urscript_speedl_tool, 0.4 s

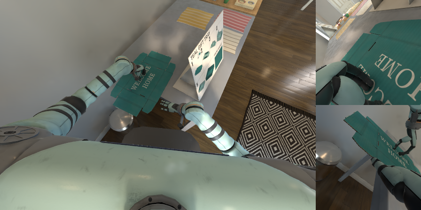R 77 607 209, 0 100 -1, -71 1 71, 23, tips 47 87 63, 22 118 85, 3 127 88. L -115 585 462, 0 100 0, -54 0 -84, 30, tips 13 -19 104, 17 -61 105, 3 -61 105. Base. Head 6 63. Camera 1400, -1 92 39, 100 1 0

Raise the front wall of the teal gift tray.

speedl(in_tool([0.008, 0.059, 0.062, 0.00, 0.00, 0.00]), a=5) # right
rq_move(180) # right
set_thumb([0.000, 0.000, 0.000]) # right
set_index([0.000, 0.004, -0.005]) # right
set_middle([0.000, 0.000, 0.000]) # right
speedl(in_tool([0.000, 0.000, 0.000, 0.00, 0.00, 0.00]), a=5) # left
rq_move(154) # left
set_thumb([0.000, 0.000, 0.000]) # left
set_index([0.003, 0.000, 0.000]) # left
set_middle([0.000, 0.000, 0.000]) # left
set_base([0.000, 0.000, 0.000])
set_head([0.00, 0.00])
